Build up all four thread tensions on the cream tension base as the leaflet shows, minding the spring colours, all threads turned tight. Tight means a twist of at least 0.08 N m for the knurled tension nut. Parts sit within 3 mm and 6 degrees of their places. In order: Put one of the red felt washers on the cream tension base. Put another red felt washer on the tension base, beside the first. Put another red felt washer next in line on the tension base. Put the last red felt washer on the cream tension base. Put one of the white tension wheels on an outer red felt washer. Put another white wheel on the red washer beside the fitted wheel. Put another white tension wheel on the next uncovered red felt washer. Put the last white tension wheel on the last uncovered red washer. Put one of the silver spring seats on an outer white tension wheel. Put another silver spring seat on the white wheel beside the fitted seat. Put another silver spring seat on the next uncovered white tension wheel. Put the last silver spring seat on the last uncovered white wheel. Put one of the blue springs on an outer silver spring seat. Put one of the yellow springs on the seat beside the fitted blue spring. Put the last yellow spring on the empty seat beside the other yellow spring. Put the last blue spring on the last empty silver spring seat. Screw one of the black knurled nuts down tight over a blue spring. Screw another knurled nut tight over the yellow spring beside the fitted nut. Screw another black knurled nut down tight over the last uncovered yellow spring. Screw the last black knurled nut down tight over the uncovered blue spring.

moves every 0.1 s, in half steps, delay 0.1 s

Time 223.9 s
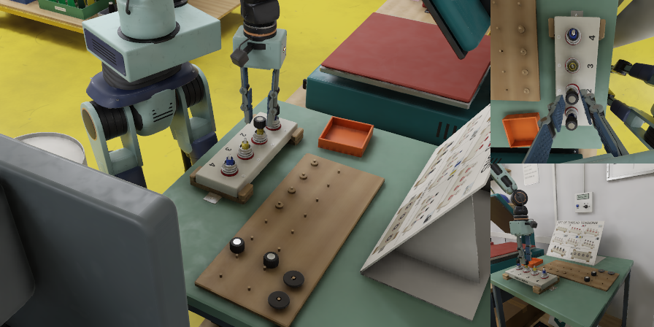C538 R505669510500600500400500502034e470534557

R500500500500382500500
R498500500500384500500
R500500500500382500500
R500500500500382502500
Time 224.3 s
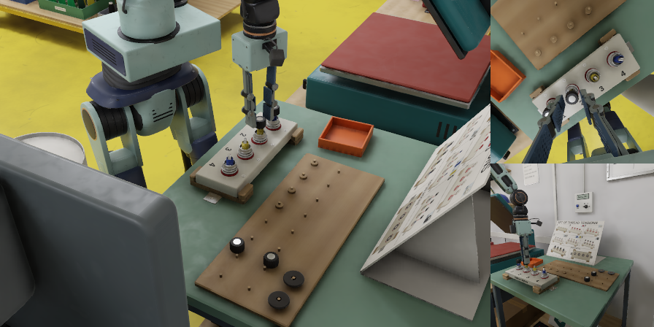C538 R505669509500600500427500431034e467533555

R500500500500382502500
R500500502502382500500
R500500500502382500500
R500500500500382500500
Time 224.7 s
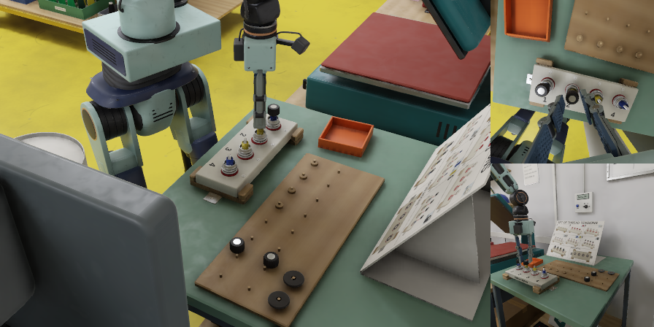C538 R505669510500600500509500400034e464533551

R500500500500382500500
R500500500500382500500
R500500500500382498500
R500500500500382500500
